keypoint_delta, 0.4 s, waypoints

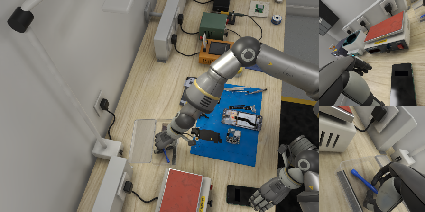R -74 1069 433, 0 100 0, -94 0 -35, 5, tips 15 29 90, 15 55 92, 5 37 54, -9 35 49, -18 35 44. L 250 949 223, 0 100 0, 86 0 51, 81, tips 13 10 103, 18 -89 104, 3 -89 105, -11 -90 102, -24 -88 86. Camera 1071, -8 85 51, 100 9 0

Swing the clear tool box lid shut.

R499480499505499502497500498t499497500i500498500m500500508r500499505l501497504 L500500500
